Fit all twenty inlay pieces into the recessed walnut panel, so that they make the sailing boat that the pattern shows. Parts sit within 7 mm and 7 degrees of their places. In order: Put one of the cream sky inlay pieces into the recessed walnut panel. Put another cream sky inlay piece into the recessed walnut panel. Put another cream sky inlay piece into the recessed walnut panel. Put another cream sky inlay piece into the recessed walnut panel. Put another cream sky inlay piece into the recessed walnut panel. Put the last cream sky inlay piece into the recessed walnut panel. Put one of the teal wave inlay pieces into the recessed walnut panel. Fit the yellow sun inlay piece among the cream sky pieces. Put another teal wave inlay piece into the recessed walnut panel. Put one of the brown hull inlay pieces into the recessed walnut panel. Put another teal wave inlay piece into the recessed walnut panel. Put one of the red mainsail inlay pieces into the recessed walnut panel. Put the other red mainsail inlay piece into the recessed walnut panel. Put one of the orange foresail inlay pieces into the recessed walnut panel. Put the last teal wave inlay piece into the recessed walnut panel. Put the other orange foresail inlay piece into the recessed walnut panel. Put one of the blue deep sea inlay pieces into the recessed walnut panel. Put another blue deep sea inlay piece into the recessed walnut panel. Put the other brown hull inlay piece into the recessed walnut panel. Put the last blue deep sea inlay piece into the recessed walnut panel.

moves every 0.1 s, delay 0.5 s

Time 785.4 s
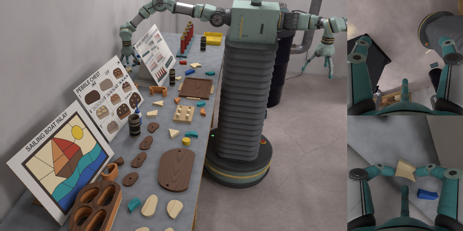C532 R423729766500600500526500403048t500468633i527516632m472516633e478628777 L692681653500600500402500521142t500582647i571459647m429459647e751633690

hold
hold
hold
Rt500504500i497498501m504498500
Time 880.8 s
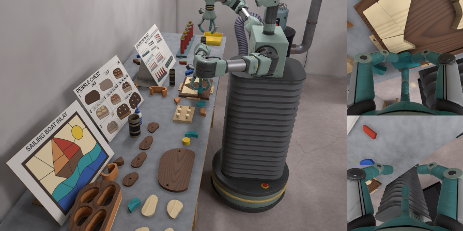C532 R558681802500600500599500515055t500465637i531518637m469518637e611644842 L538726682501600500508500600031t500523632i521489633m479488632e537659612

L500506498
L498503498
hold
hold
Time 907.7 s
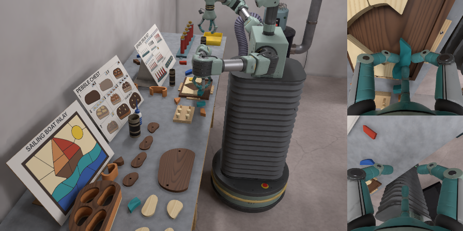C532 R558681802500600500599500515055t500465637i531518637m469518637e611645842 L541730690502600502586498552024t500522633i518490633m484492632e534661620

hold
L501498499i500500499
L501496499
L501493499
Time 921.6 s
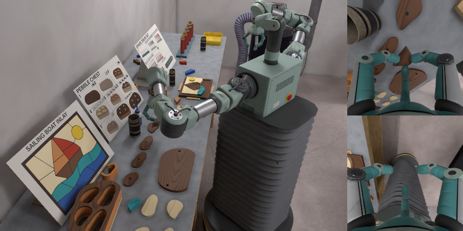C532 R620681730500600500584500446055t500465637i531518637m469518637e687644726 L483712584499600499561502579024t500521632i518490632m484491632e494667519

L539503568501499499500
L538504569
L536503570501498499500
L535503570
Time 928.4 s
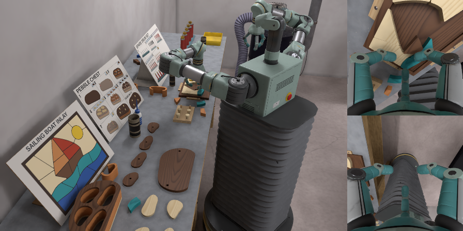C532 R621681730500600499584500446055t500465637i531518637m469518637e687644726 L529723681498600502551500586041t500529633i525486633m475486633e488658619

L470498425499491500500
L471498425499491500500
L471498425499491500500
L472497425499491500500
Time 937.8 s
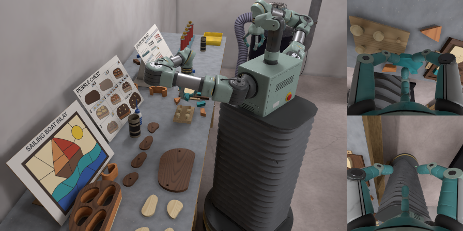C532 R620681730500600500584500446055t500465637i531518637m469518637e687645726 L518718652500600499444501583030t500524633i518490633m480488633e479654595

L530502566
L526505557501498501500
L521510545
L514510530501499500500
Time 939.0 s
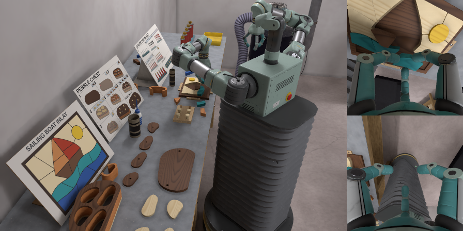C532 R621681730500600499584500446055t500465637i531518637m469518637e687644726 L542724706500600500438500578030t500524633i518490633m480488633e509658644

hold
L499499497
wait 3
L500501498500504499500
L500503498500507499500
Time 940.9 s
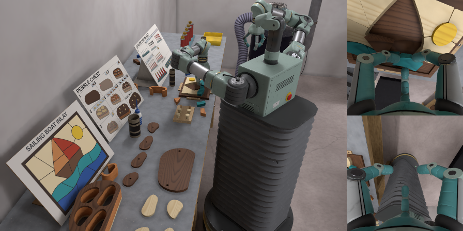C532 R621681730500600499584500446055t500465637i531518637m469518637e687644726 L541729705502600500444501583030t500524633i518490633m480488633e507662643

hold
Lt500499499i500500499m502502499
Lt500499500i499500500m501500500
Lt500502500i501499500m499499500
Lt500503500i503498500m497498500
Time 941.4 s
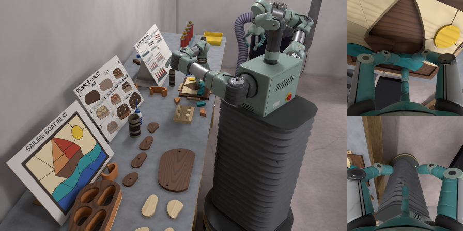C532 R621681730500600499584500446055t500465637i531518637m469518637e687644726 L541730705502600500444501583030t500524633i518490633m480488633e507663643

Li505497500
Lm498499500
hold
hold
L500498498
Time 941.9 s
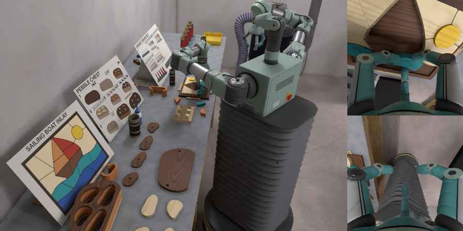C532 R621681730500600499584500446055t500465637i531518637m469518637e687644726 L541730705502600500444501583031t500525633i518489633m479487633e507663643

L500496498
L500493498
L500490499
L500491499m500501499
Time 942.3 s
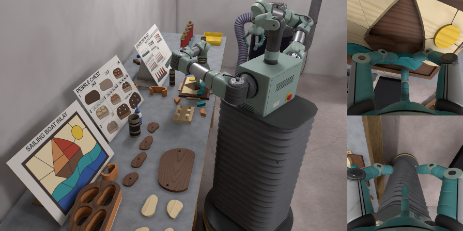C532 R621681730500600499584500446055t500465637i531518637m469518637e687644726 L541730705502600500444501583038t500527633i523487633m477486633e507663643

hold
hold
hold
L498493494
L494486487
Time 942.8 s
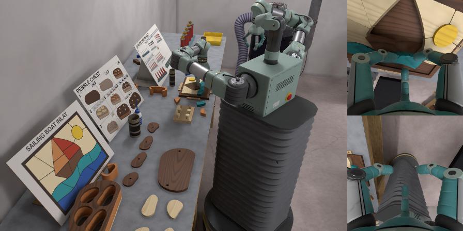C532 R621681730500600499584500446055t500465637i531518637m469518637e687644726 L541728705502600500444501583038t500527633i523486633m477486633e507661643

L486478474
L478474460
L471472448
L467471441
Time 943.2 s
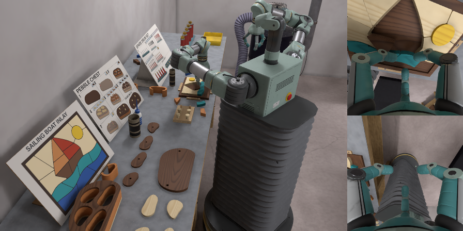C532 R621681730500600499584500446055t500465637i531518637m469518637e687644726 L541727704502600500444501583037t500527633i523486633m477487632e507661642

L466471438
L466471438
L466471438
L466471438
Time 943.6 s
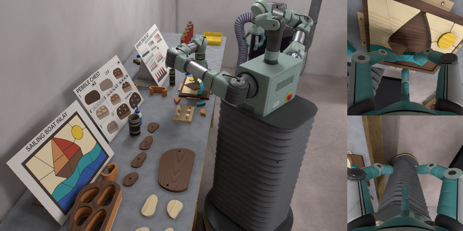C532 R621681730500600499584500446055t500465637i531518637m469518637e687644726 L534719692501600500444501583037t500527633i523486633m477487632e497655632

L466471437
L466471438499500501500
L466471438
L466471438
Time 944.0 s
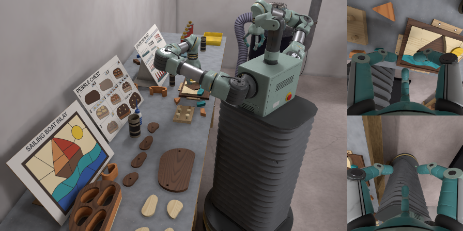C532 R621681730500600499584500446055t500465637i531518637m469518637e687645726 L522709671501600501444500583037t500527633i523486633m477487632e485648609

L465471438
L466472438
L467472440
L469473443
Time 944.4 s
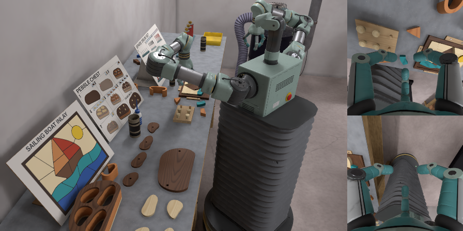C532 R621681730500600499584500446055t500465637i531518637m469518637e687645726 L508697646501600500444500583037t500527633i523486633m477487632e480643584

L472476451
L478481459
L484486472
L490491482
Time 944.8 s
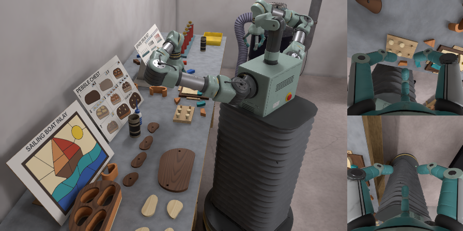C532 R621681730500600499584500446055t500465637i531518637m469518637e687645726 L497689627501600500444500583037t500527633i523486633m477487632e481641558

L495495491
hold
hold
hold
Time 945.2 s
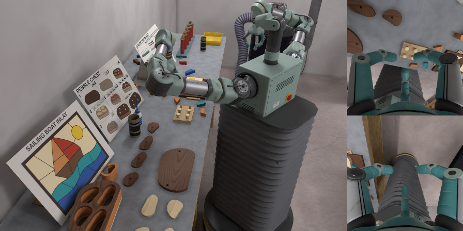C532 R620681730500600499584500446055t500465637i531518637m469518637e687645726 L488682611501600501444500583037t500527633i523486633m477487632e485642543

hold
hold
L502498500
hold
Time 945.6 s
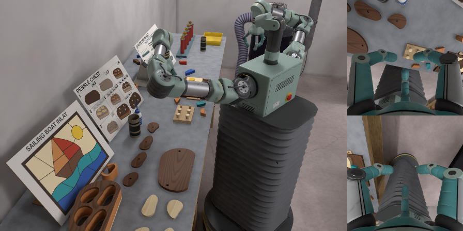C532 R620681730500600499584500446055t500465637i531518637m469518637e687645726 L487681609501600500444501583037t500527633i523486633m477487632e486642542

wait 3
B501495506
B503487515
B505478526
B507470536
B510461546
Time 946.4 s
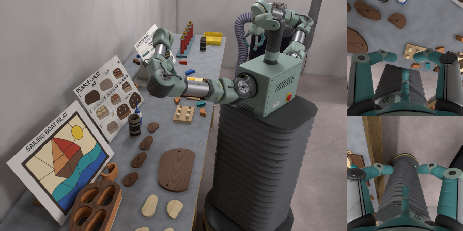C532 R620681730500600499584500446055t500465637i531518637m469518637e687645726 L487681609501600500444501583037t500527633i523486633m477487632e486642542

B512454555
B514448563
B516443569
B517439574
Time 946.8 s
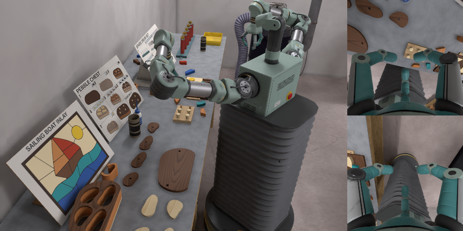C532 R617680735500600500587500451055t500465637i531518637m469518637e683645738 L490681607501600500439500579037t500527633i523486633m477487632e495642541

B518436578
L501499501 B519434579
B519434579
B519435578
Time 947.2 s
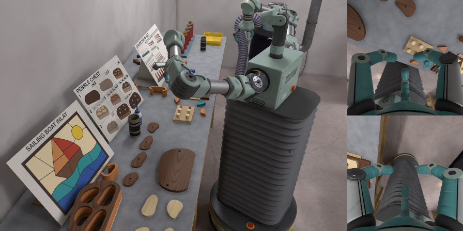C532 R605681752500600500594500466055t500465637i531518637m469518637e668645768 L503681604501600500426500568037t500527633i523486633m477487632e520642539

B518438576
B516441572
B515446566
B513452558
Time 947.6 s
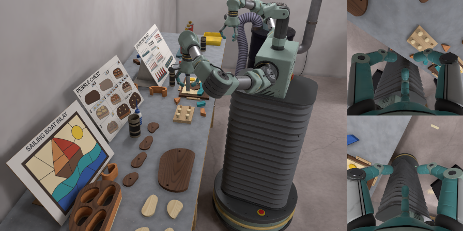C532 R585681772500600500599500489055t500465637i531518637m469518637e642645801 L520681604501600500413500549037t500527633i523486633m477487632e552642545

B511458550
B508466541
B506474531
B504483520
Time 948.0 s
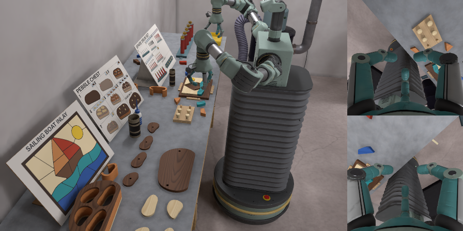C532 R562681785501600499599499512055t500465637i531518637m469518637e612645826 L535681607501600500404501528037t500527633i523486633m477487632e580642556

B502492509
hold
hold
hold
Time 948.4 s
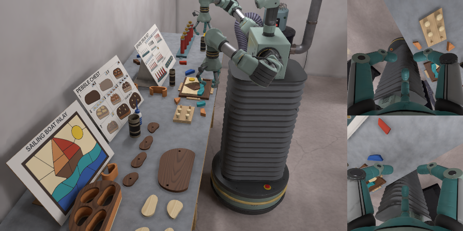C532 R546681791501600500597499526055t500465637i531518637m469518637e592644837 L544681611501600500401501514037t500527633i523486633m477487632e595642565

hold
hold
R495501505500501500500t500506496i494497496m506496496
R488503509500503500500t500507498i499500500m501499500
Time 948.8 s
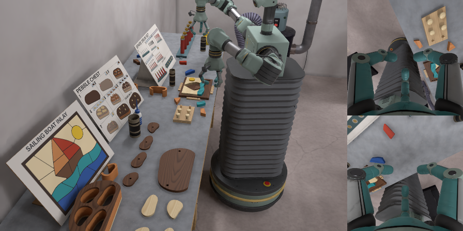C532 R543681791501600500596500528055t500465637i531518637m469518637e589644839 L546681611501600500401500512037t500527633i523486633m477487632e597642566

R475508517500505500500t500502499i497499499m503498499
R463512524500507500500t500497500i499499498m501499498
R452516532500509500500t500506498i493496497m507496497
R447517536500511501500t500499500i499499499m501499499
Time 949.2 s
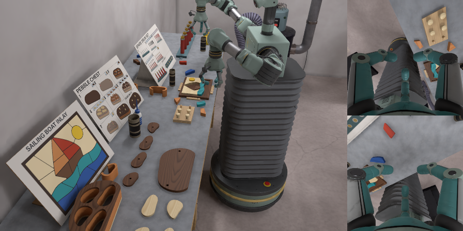C532 R543681791501600500596500528055t500465637i531517637m469518637e589645839 L546681611501600500401501512037t500527633i523486633m477487632e596642566

R445518538501511501500t500500499i500500499m500500499
R445518538501511501500t500500499i497498499m503498499
R445519538501511501500
R445521537501511501500
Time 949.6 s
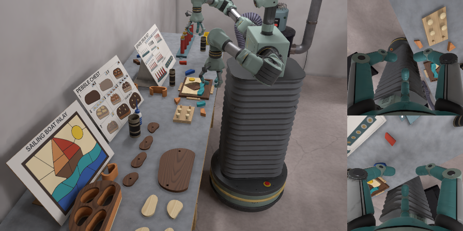C532 R533684798501600499598499521047t500468634i527516634m473515634e586646837 L546681611501600500401500512037t500527633i523486633m477487632e596642566

R452530532501510501500t500502499m501500499
R460541526501508501500t500504499i498499499m502499499
R474553517501505502500t500501500i499500500m501500500
R486558510t500501500i497499499m503499499
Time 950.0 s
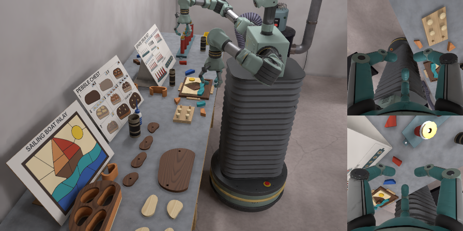C532 R512691811501600499600499508040t500471633i524514633m476513633e576647832 L546681611501600500401501512037t500527633i523486633m477487632e596642566

R495555504t500502501i500500501m500500501
R500545501500501501500t500502499i498499499m502499499
R501532499t500501500i501500501m499500501
R501520499
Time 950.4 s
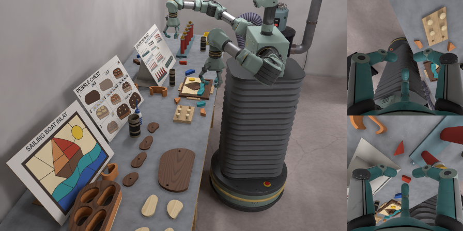C532 R494706823501600500600499496033t500474632i521512632m479512632e564653825 L546681611501600500401501512037t500527633i523486633m477487632e596642566

hold
hold
R502499500
hold
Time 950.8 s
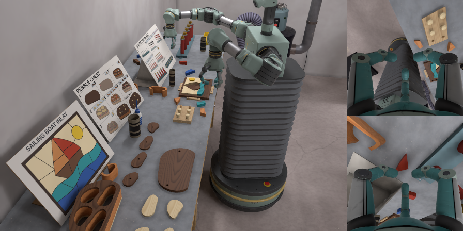C532 R493724824501600500600499494031t500476632i520511632m480512632e564662826 L546681611501600500401500512037t500527633i523486633m477487632e596642566

hold
R500501499
R500504498
R500508498
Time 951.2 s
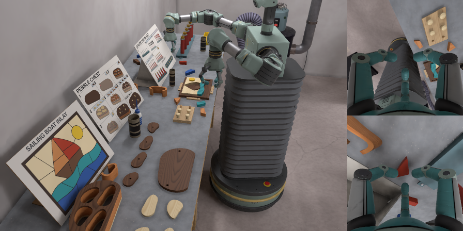C532 R493726824500600500600500494032t500475632i521512633m479512632e564664826 L546681611501600500401501512037t500527633i523486633m477487632e596642566

R500510498
R500511499
R501510499
R501507499
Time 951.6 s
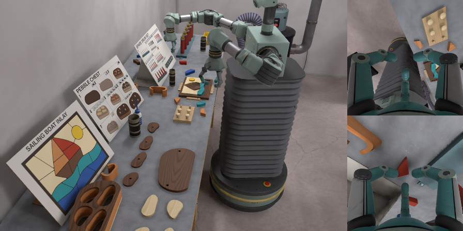C532 R493727824500600500600500494032t500475632i521512633m479512632e563664826 L546681611501600500401501512037t500527633i523486633m477487632e596642566

R501505499
hold
hold
hold
